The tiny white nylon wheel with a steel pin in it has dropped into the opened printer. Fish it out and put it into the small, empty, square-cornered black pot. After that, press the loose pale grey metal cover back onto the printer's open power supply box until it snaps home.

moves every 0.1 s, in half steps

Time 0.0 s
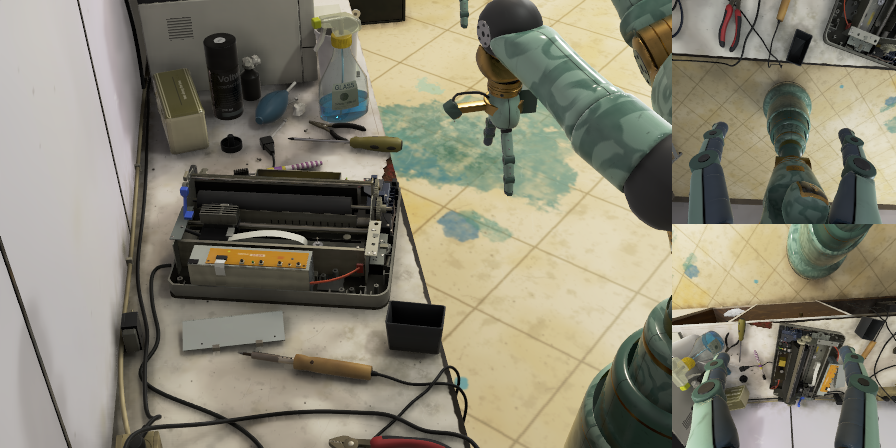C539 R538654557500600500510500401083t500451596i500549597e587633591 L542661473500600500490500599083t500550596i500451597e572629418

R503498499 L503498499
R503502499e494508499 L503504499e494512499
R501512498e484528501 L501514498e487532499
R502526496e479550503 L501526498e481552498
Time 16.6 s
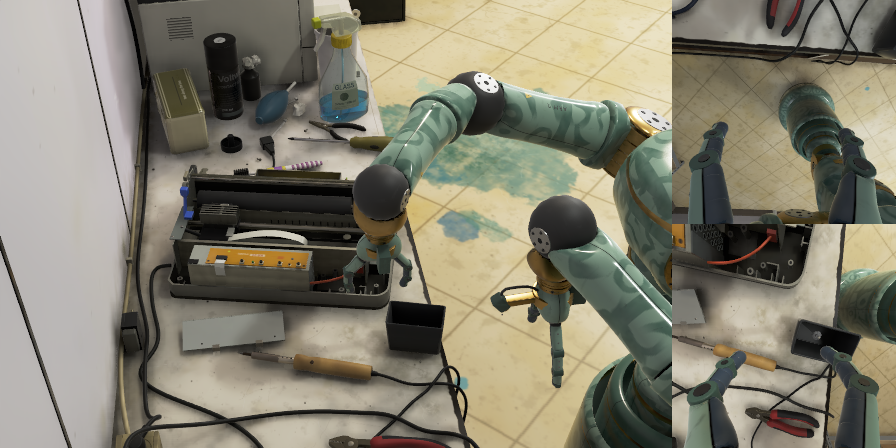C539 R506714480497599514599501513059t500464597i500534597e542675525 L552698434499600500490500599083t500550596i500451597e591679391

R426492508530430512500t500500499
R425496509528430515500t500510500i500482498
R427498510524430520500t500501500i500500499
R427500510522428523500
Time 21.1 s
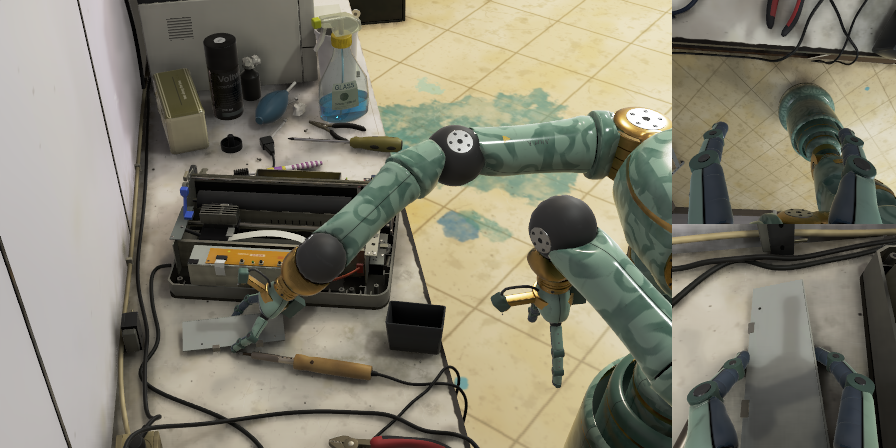C539 R457739485427568492490500599048t500468597i500527597e537697528 L552698434499600500490500599083t500550596i500451597e591679391

hold
hold
R503486503
R503468503
R504442502
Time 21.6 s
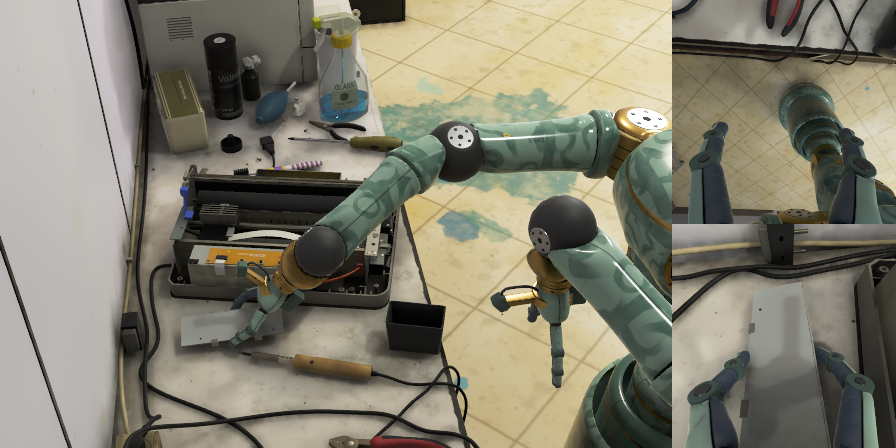C539 R456736485427568492490500599048t500468597i500527597e537695528 L552698434499600500490500599083t500550596i500451597e591679391

R505420504
R510408522500502500500e506446516
R516406542498504499500
R522416567496506500500
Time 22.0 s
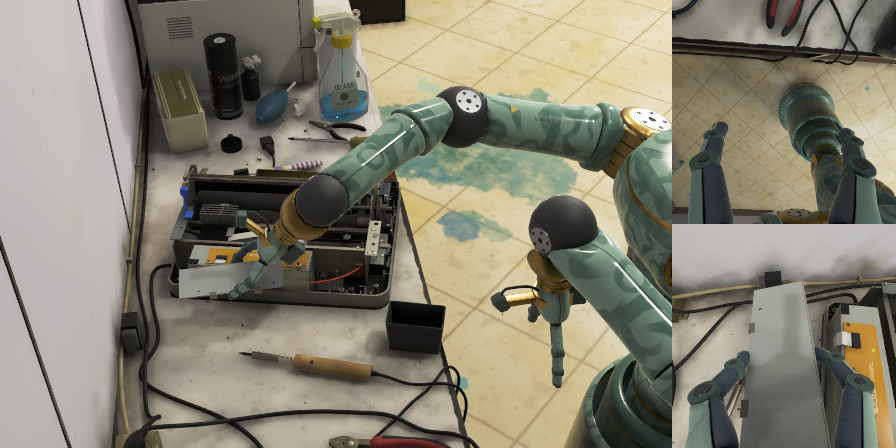C539 R458716491427568493492501600048t500468597i500527597e539684533 L552698434499600500490500599083t500550596i500451597e591679391

R526434587494508499500
R529450599494510499500
R529462604496510500500
R530472606496508500500
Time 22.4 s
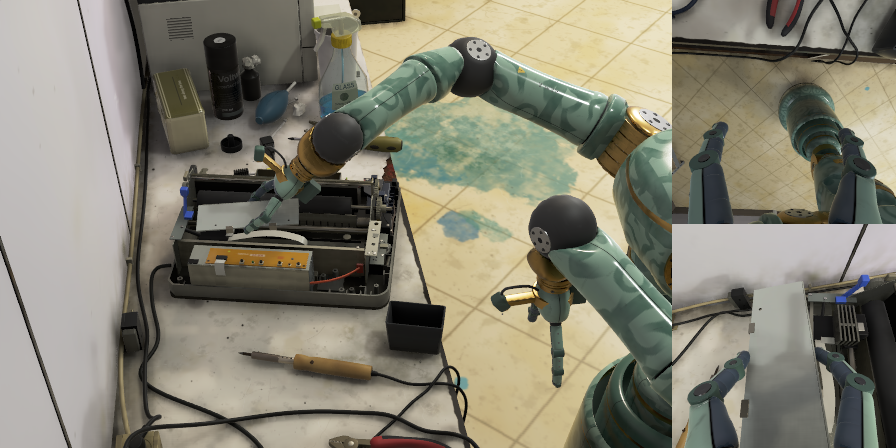C539 R463707510427568495498505600048t500468597i500527597e544675553 L552697434499600500490500599083t500550596i500451597e591679391

R531480609496508500500
R531488609494510499500
R531492609494510499500
R531498609496508500500
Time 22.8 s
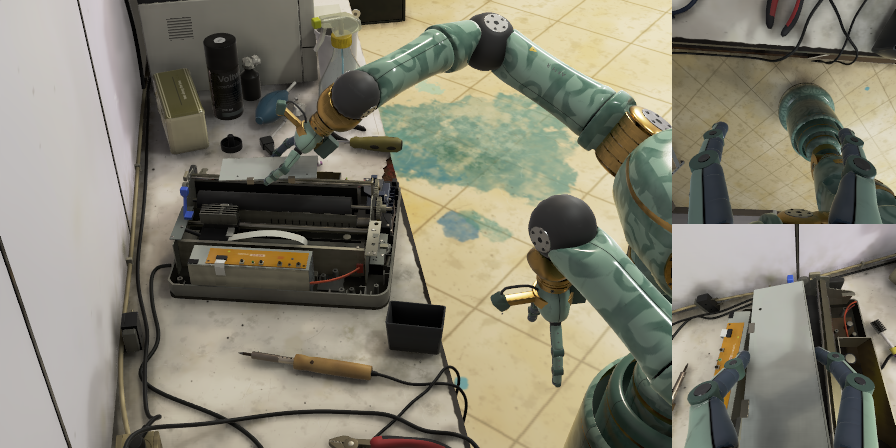C539 R471704536427568497505510599048t500468597i500527597e553676572 L552697434499600500490500599083t500550596i500451597e591679391

R531504609495508502500e548518568
R531512609495508502500e548522562
R531520605496508500500e547528555
R528534592496508500500
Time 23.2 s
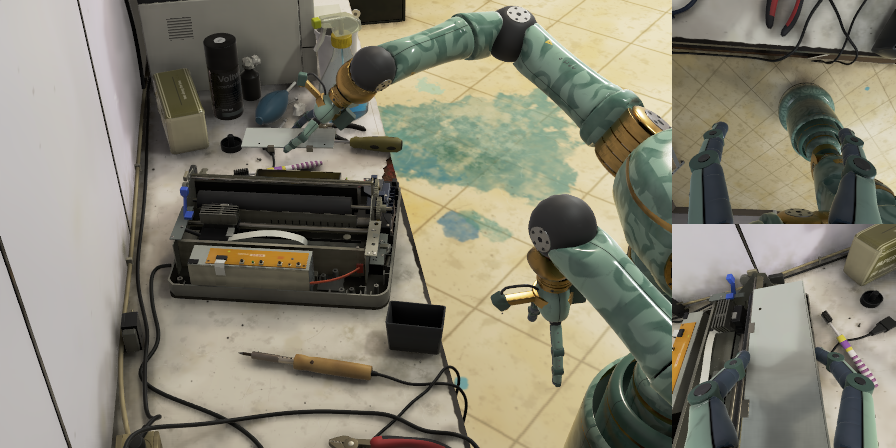C539 R477708559426567499511513598048t500468597i500527597e564681586 L552697434499600500490500599083t500550596i500451597e591680391

R522544576497506501500
R514544546
R506538516
R502520501
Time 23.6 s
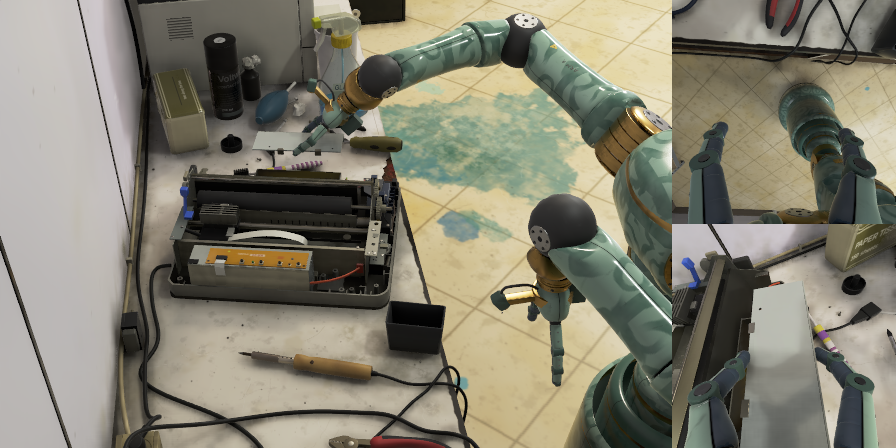C539 R479717567426567500513514598048t500468597i500527597e570687592 L552697435499600500490500599083t500550596i500451597e591680391

R503506499
hold
hold
hold
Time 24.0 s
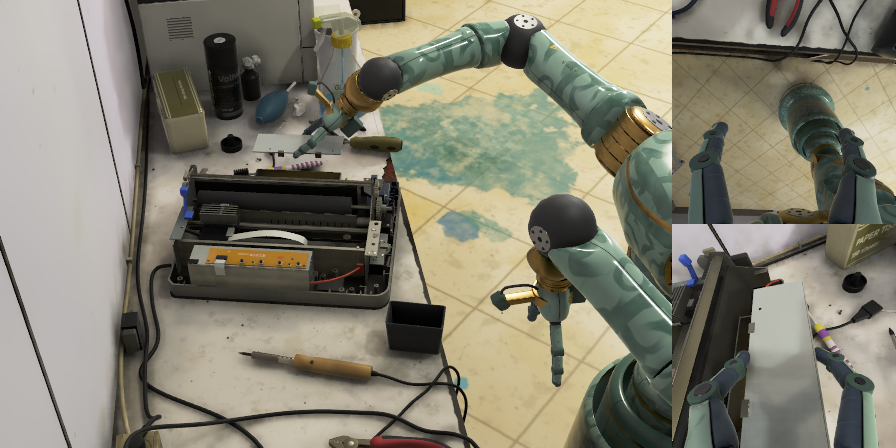C539 R479717567426567500513514598048t500468597i500527597e570687592 L552697434499600500490500599083t500550596i500451597e591680391

hold
hold
R500496496
hold
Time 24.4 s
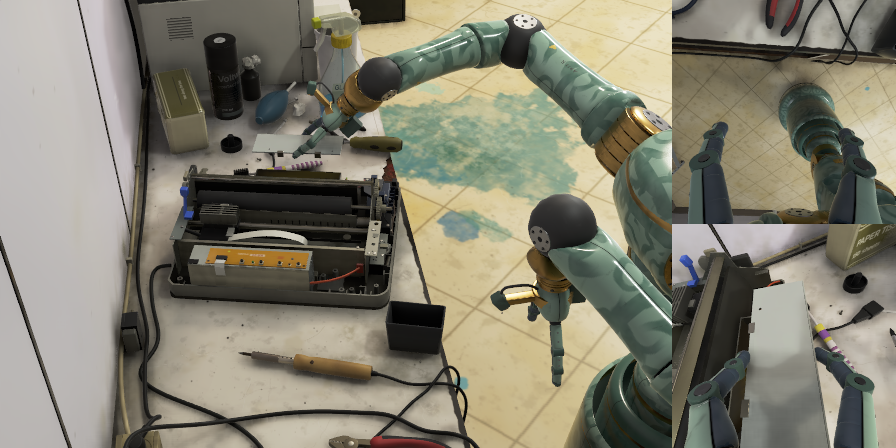C539 R479717567426567500513514598048t500468597i500527597e569687592 L552697434499600500490500599083t500550596i500451597e591680391

hold
hold
R502510481
R499522464499500502500
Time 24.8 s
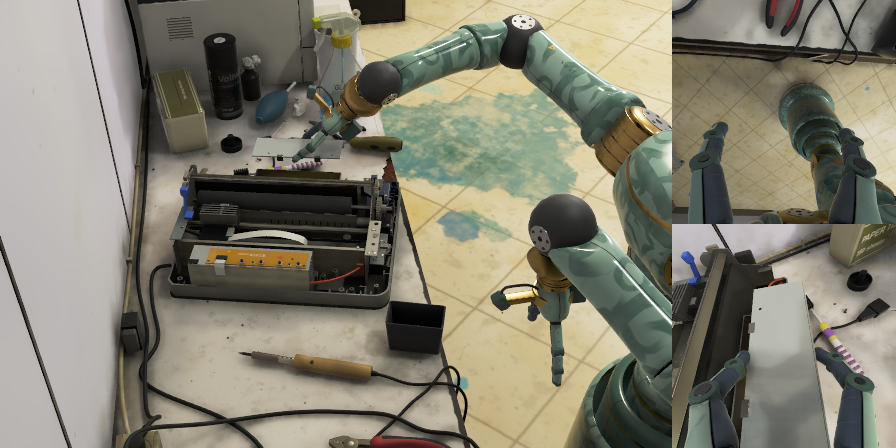C539 R479719564426567500513514598048t500468597i500527597e569687591 L552697435499600500490500599083t500550596i500451597e591680391

R497524459
R499520464
R500516476
R501512487
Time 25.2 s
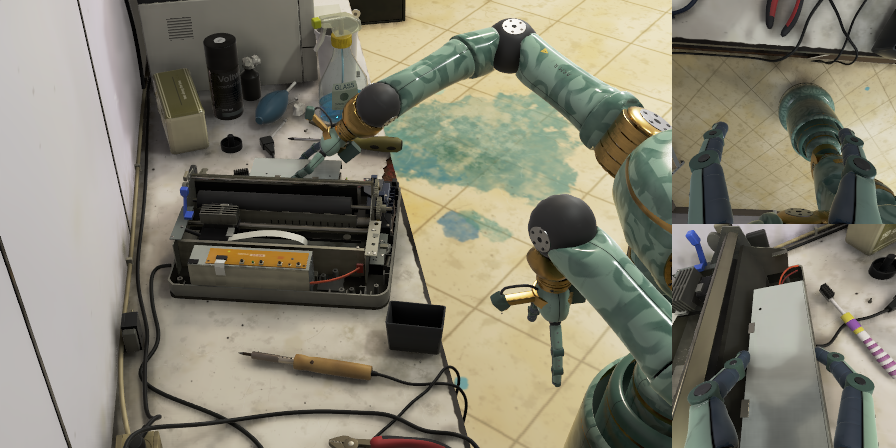C539 R478723558425567500513514598048t500468597i500527597e565688589 L552697434499600500490500599083t500550596i500451597e591680391

R502508492
R502502492
R502498492
hold
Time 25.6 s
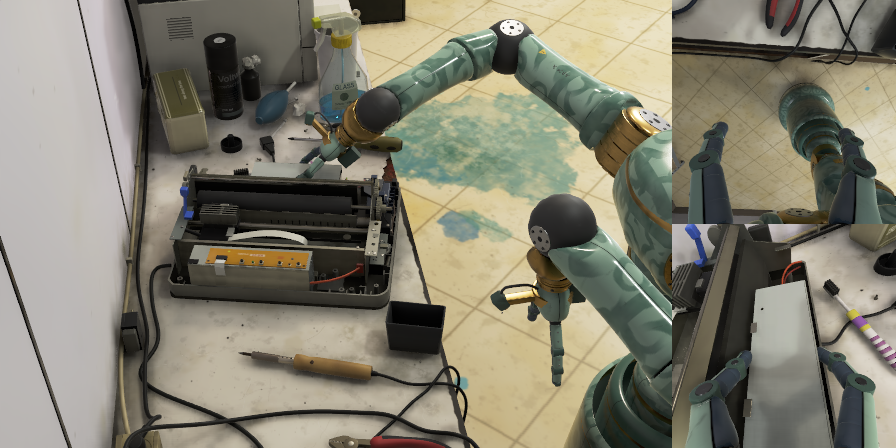C539 R478724557425567500513514598048t500470597i500529597e564688588 L552697435499600500490500599083t500550596i500451597e591680391

R503498495t500504499
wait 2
Rt500502500i500491499
Rt500501500i500497500
R502498496t500499500i500501500
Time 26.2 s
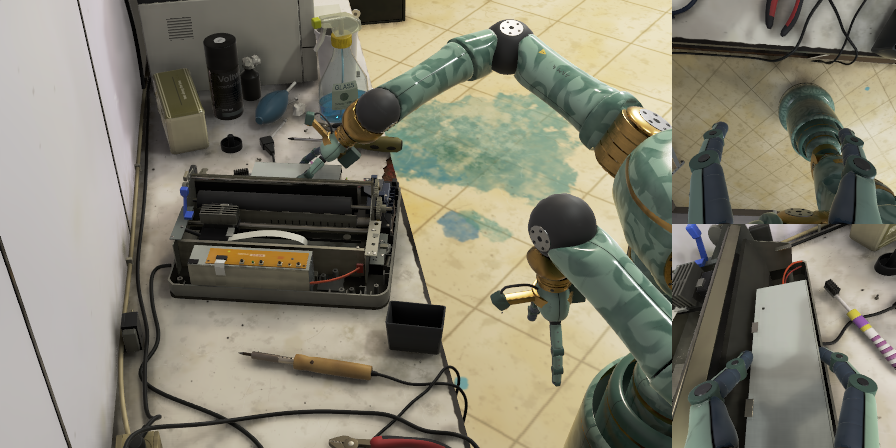C539 R478724556425567500513514598049t500471596i500531597e564688588 L552697435499600500490500599083t500550596i500451597e591680391

Rt500498500i500501500
hold
hold
R502496501
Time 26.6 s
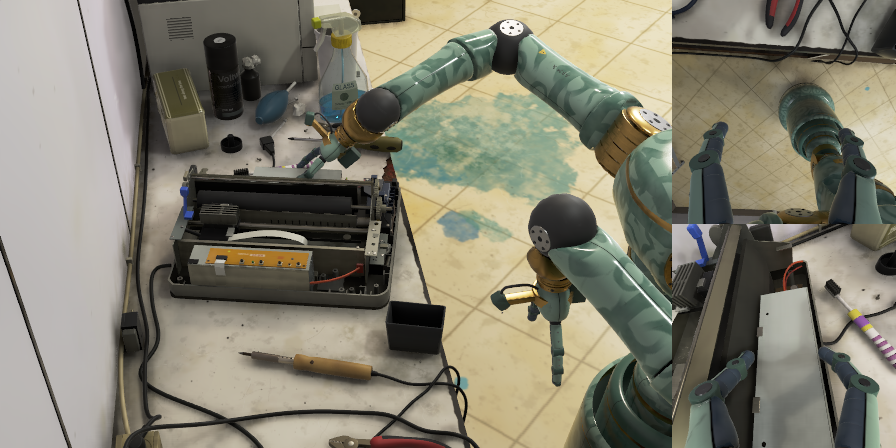C539 R478724556425567500513515598050t500471596i500532597e564688588 L552697435499600500490500599083t500550596i500451597e591680391

R502494501t500497500
R502490501502502501500t500497500
R502490501504500500500t500497500
R503492499507500499500
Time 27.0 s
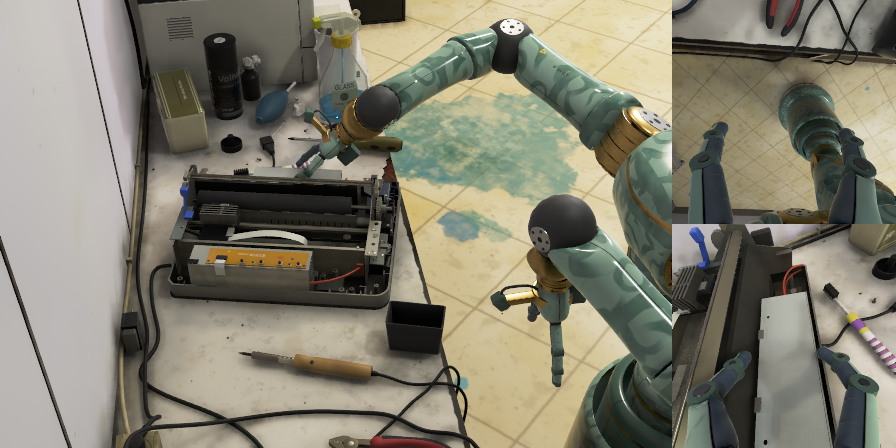C539 R478723556426567501513512598053t500468596i500532597e564687588 L552697434499600500490500599083t500550596i500451597e591680391

R503494499510500498500t500499500e492486490
R503494497510500498500t500501500
R503492497510500498500
R503494497510500498500
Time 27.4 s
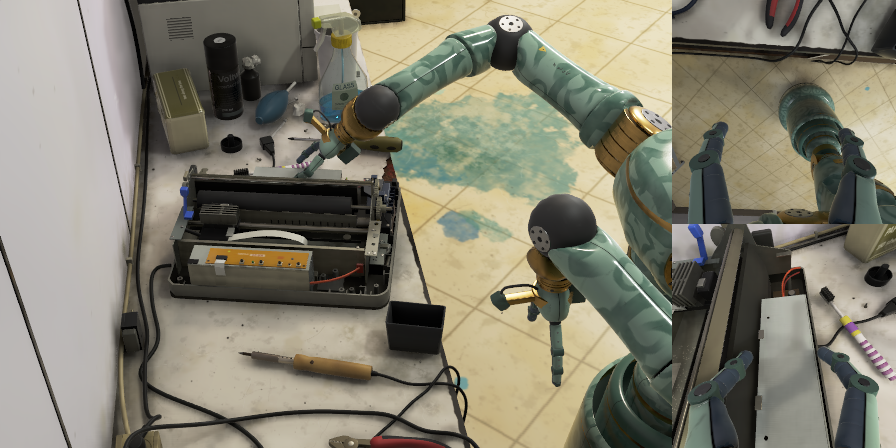C539 R478722556427568506513505599051t500470597i500532597e563685587 L552697435499600500490500599083t500550596i500451597e591680391

R502494496510500498500t500499500
R502494496507500499500
R502496496504500500500
Rt500497500
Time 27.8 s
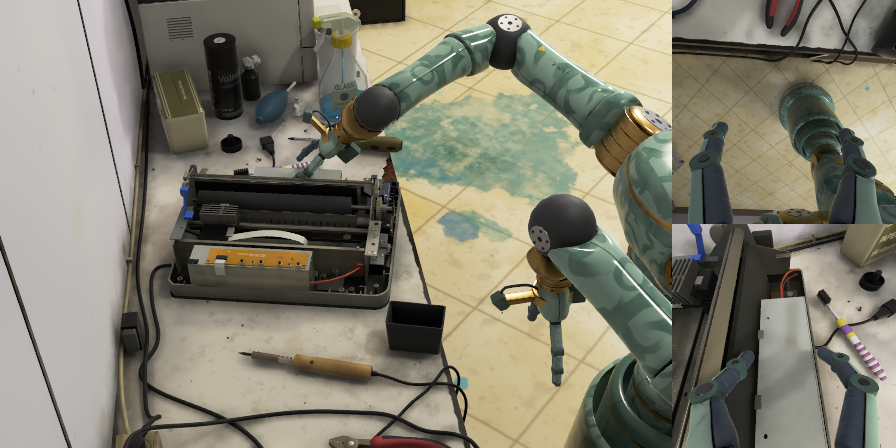C539 R478721556427568509513500599050t500470597i500532597e563684586 L552697435499600500490500599083t500550596i500451597e591680391

hold
Rt500496499
Rt500503500i500494500
Rt500510500i500488500
Rt500510500i500488500
R502498501t500505499i500493499
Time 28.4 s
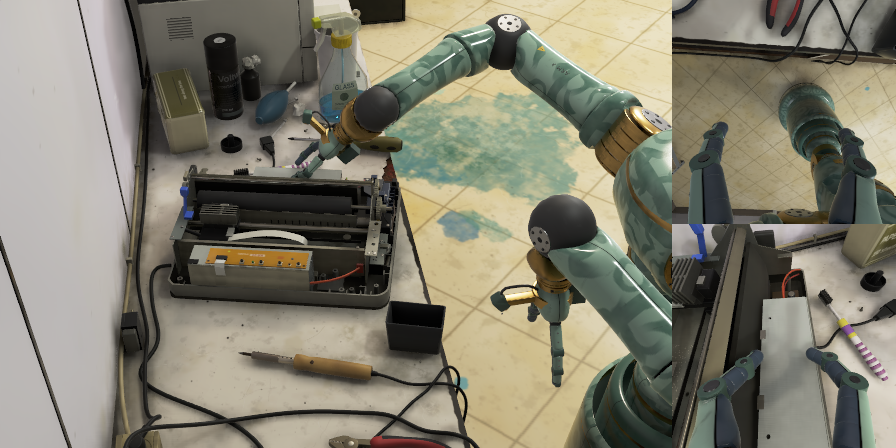C539 R478721556427568509513500599034t500478597i500523597e562684586 L552697434499600500489500599083t500550596i500451597e591680391

Rt500516495i500477492
R502498501500500500500t500501500i500498500
R503498499t500508498i500489497
R503500499t500494502i500509503
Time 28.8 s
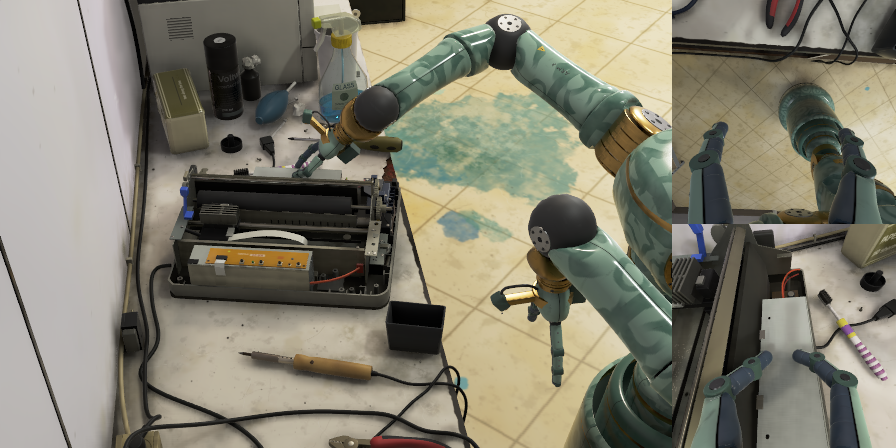C539 R478721556427568509513500599013t500487595i500510595e562684586 L552697434499600500490500599083t500550596i500451597e591680391

R503504499
R503508499
R503510499
R503512499
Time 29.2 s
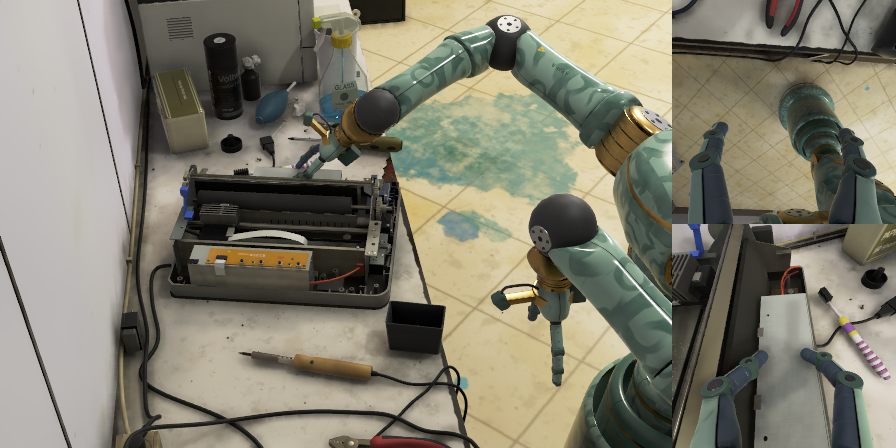C539 R478723556427568509513501599025t500482596i500518597e562685586 L552697435499600500490500599083t500550596i500451597e591680391

R501516498
R502514496t500498500
R502516496
R501520498
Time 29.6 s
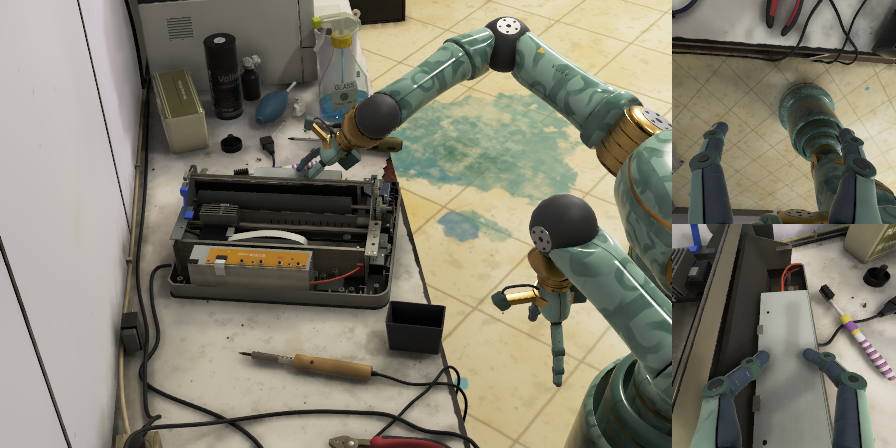C539 R478724556426567509513500599025t500484596i500520596e562685586 L552697434499600500490500599083t500550596i500451597e591680391

R501522498t500496501i500498501
R501524498t500495501
R501522498
R500516500t500494501
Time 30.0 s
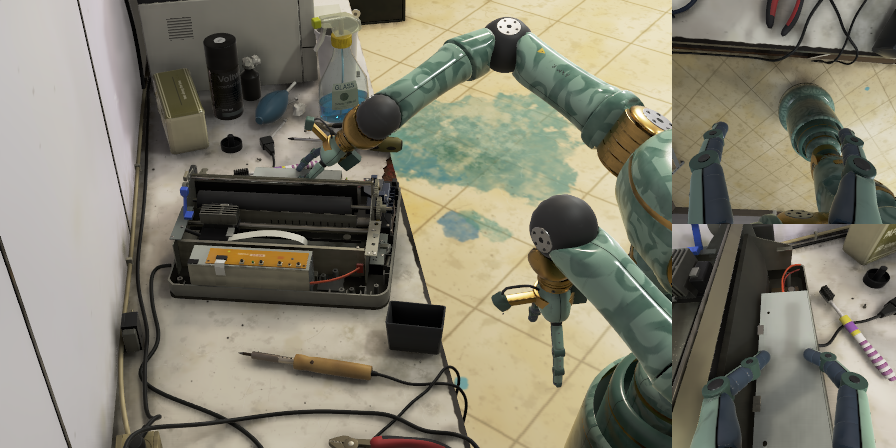C539 R478724556426567509513500599026t500484596i500520596e562686586 L552698434499600500490500599083t500550596i500451597e590680391

R502508501i500497502
R502498501t500493502i500497502
R501488498t500500501i500495500
R501482498t500507498i500489497
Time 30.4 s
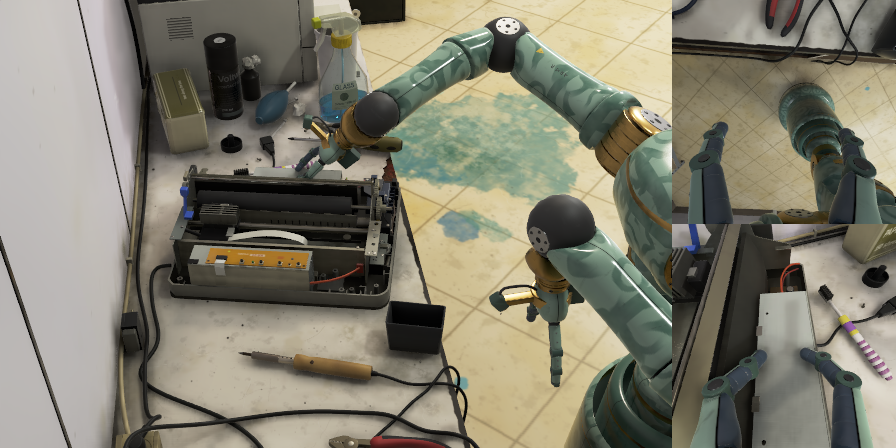C539 R478723556427568509513500599023t500483597i500516597e562685586 L551698435500600500490500599083t500550596i500451597e590680391

R503478499t500506498i500492497
Rt500496500i500504501
Rt500494501
R503498499
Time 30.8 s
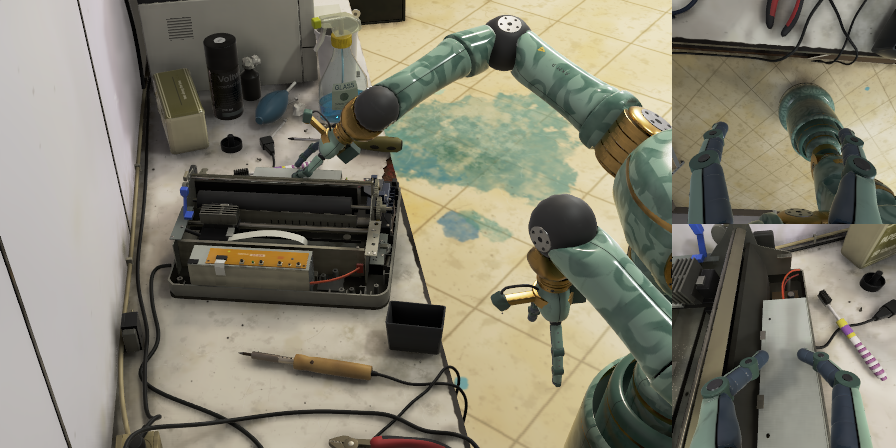C539 R478721556427568509513500599022t500483596i500515596e562685586 L552697434499600500490500599083t500550596i500451597e591680391

hold
hold
R504474500t500498501i500503500
R509448500t500486501i500514500
R530432496t500483500i500517500
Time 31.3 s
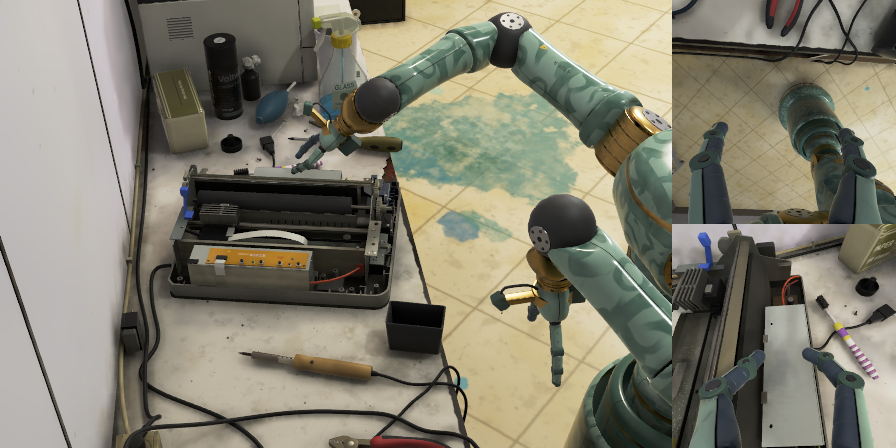C539 R478718556427568509513500599029t500480597i500520597e563683586 L552697434499600500490500599083t500550596i500451597e591680391

R552430493
R554442494i500508499
R539462496
R521480498
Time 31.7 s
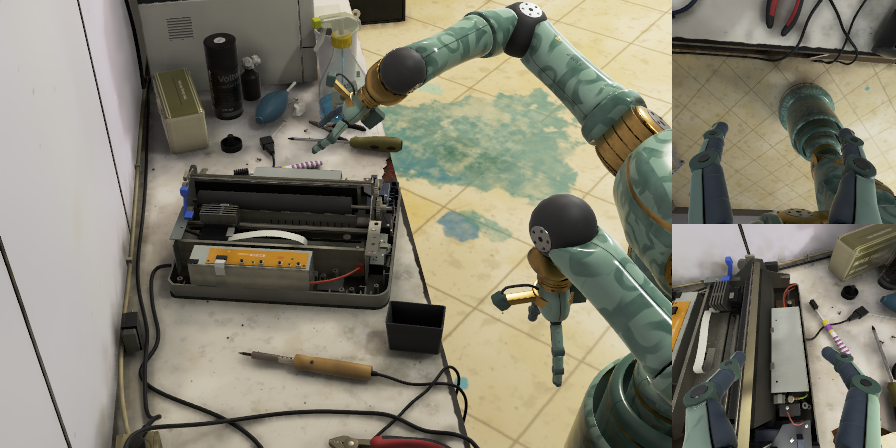C539 R488704555427568509513500599061t500464596i500535597e569681590 L552697434499600500490500599083t500550596i500451597e591680391

hold
hold
hold
hold
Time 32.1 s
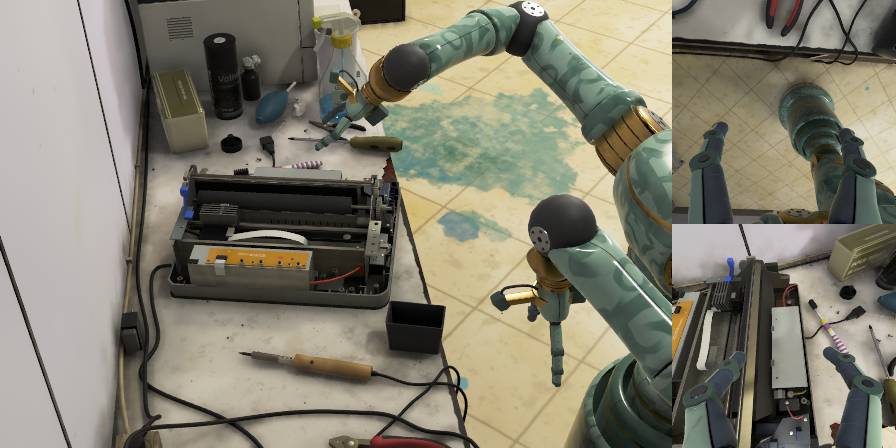C539 R489703555427568509513500599061t500464596i500536597e570681590 L552697434499600500490500599083t500550596i500451597e591680391

hold
hold
hold
hold
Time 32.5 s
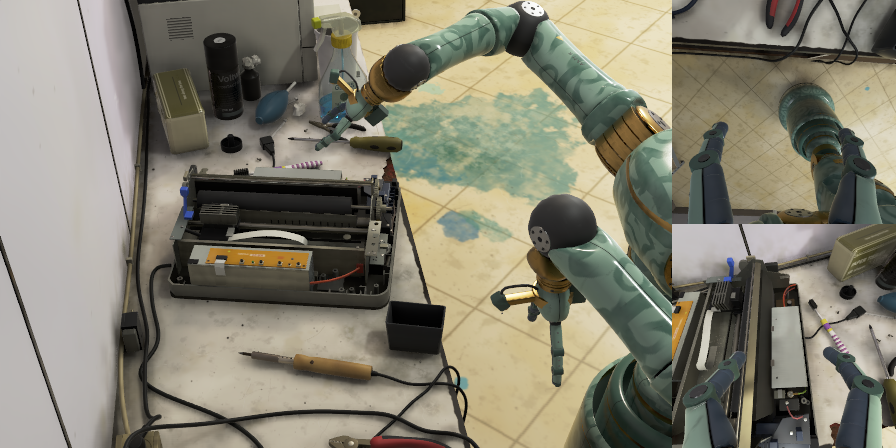C539 R489703555427568509513500599061t500464596i500536597e570681590 L552697434499600500490500599083t500550596i500451597e591680391

done
